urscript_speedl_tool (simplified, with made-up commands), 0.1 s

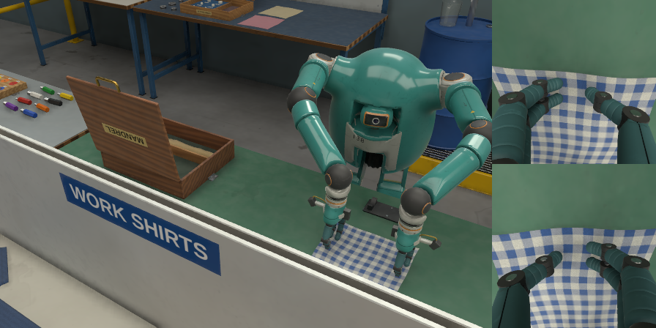R 241 964 1026, 0 100 2, 52 -1 85, 31, tips 0 -24 145, 12 24 147, -12 24 147. L 420 964 916, 1 100 2, -52 2 -85, 28, tips 0 23 145, 12 -22 146, -12 -22 146. Base. Camera 983, -1 56 83, 100 2 0

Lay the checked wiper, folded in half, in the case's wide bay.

right: speedl(in_tool([0.000, 0.004, 0.045, 0.00, 0.00, 0.00]), a=5)
right: rq_move(191)
right: set_thumb([0.000, 0.000, 0.000])
right: set_index([0.000, 0.000, 0.000])
right: set_middle([0.000, 0.000, 0.000])
left: speedl(in_tool([0.001, 0.003, 0.043, 0.00, 0.00, 0.00]), a=5)
left: rq_move(191)
left: set_thumb([0.000, 0.000, 0.000])
left: set_index([0.000, 0.000, 0.000])
left: set_middle([0.000, 0.000, 0.000])
set_base([0.000, 0.000, 0.00])
